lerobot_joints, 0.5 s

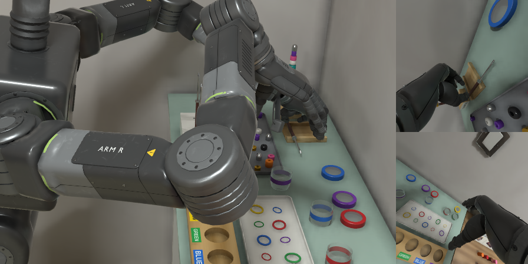R joints 112 35 -72 114 -106 101 -105, 471 -99 1055, 0 0 -100, 100 0 0, 96, tips 15 -12 123, 21 106 124, 4 106 125, -13 107 122, -28 104 102. L joints 102 45 -114 90 38 -74 50, 614 376 818, -2 64 -77, -100 -3 0, 10, tips 15 -29 125, 16 -64 126, 6 -43 74, -10 -40 66, -21 -39 59. Torso joints 204. Base. Camera 235 -1071 1584, 8 87 -48, 100 -7 4
{"right_j1.pos": 111.6, "right_j2.pos": 35.1, "right_j3.pos": -72.3, "right_j4.pos": 114.1, "right_j5.pos": -105.7, "right_j6.pos": 101.0, "right_j7.pos": -105.5, "right_grip.pos": 100, "right_thumb_x.pos": 14.9, "right_thumb_y.pos": -12.0, "right_thumb_z.pos": 123.1, "right_index_x.pos": 21.1, "right_index_y.pos": 105.6, "right_index_z.pos": 124.2, "right_middle_x.pos": 3.9, "right_middle_y.pos": 106.3, "right_middle_z.pos": 125.3, "right_ring_x.pos": -12.6, "right_ring_y.pos": 106.7, "right_ring_z.pos": 121.6, "right_little_x.pos": -28.2, "right_little_y.pos": 104.4, "right_little_z.pos": 102.2, "left_j1.pos": 101.6, "left_j2.pos": 45.0, "left_j3.pos": -113.6, "left_j4.pos": 90.0, "left_j5.pos": 37.9, "left_j6.pos": -74.2, "left_j7.pos": 50.5, "left_grip.pos": 10, "left_thumb_x.pos": 15.1, "left_thumb_y.pos": -29.4, "left_thumb_z.pos": 124.7, "left_index_x.pos": 15.6, "left_index_y.pos": -64.5, "left_index_z.pos": 125.6, "left_middle_x.pos": 6.5, "left_middle_y.pos": -43.4, "left_middle_z.pos": 74.1, "left_ring_x.pos": -9.8, "left_ring_y.pos": -40.1, "left_ring_z.pos": 65.8, "left_little_x.pos": -21.5, "left_little_y.pos": -39.2, "left_little_z.pos": 59.4, "t1.pos": 203.5, "forward.pos": 0.0, "left.pos": 0.0, "turn_left.pos": 0.0}

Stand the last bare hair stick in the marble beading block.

{"right_j1.pos": 111.8, "right_j2.pos": 35.1, "right_j3.pos": -72.2, "right_j4.pos": 114.1, "right_j5.pos": -105.6, "right_j6.pos": 101.1, "right_j7.pos": -105.5, "right_grip.pos": 100, "right_thumb_x.pos": 14.9, "right_thumb_y.pos": -12.0, "right_thumb_z.pos": 123.1, "right_index_x.pos": 21.1, "right_index_y.pos": 105.6, "right_index_z.pos": 124.3, "right_middle_x.pos": 3.9, "right_middle_y.pos": 106.3, "right_middle_z.pos": 125.3, "right_ring_x.pos": -12.6, "right_ring_y.pos": 106.7, "right_ring_z.pos": 121.6, "right_little_x.pos": -28.2, "right_little_y.pos": 104.3, "right_little_z.pos": 102.2, "left_j1.pos": 98.7, "left_j2.pos": 43.6, "left_j3.pos": -115.5, "left_j4.pos": 87.7, "left_j5.pos": 36.0, "left_j6.pos": -71.4, "left_j7.pos": 53.0, "left_grip.pos": 1, "left_thumb_x.pos": 15.2, "left_thumb_y.pos": -37.3, "left_thumb_z.pos": 124.8, "left_index_x.pos": 16.1, "left_index_y.pos": -56.5, "left_index_z.pos": 125.8, "left_middle_x.pos": 6.4, "left_middle_y.pos": -43.6, "left_middle_z.pos": 73.9, "left_ring_x.pos": -9.9, "left_ring_y.pos": -40.2, "left_ring_z.pos": 65.5, "left_little_x.pos": -21.3, "left_little_y.pos": -39.2, "left_little_z.pos": 59.5, "t1.pos": 202.7, "forward.pos": -0.1, "left.pos": 0.0, "turn_left.pos": 0.0}
